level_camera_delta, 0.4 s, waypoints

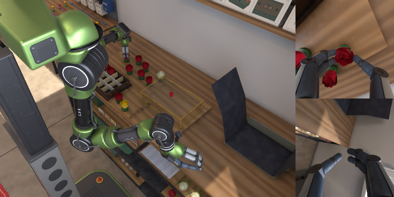R 154 917 547, 76 62 -20, 60 -79 -16, 13, tips 0 -15 146, 12 14 146, -12 14 147. L -178 1096 1514, 0 100 0, -2 0 100, 39, tips 0 28 145, 12 -28 146, -12 -28 146. Base. Camera 1164, -2 71 70, 100 3 0

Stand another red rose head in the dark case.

R500500501500500500499t500500500i500500500m500500500 L484462484500500500486t500493499i500507498m500505499 B500500500
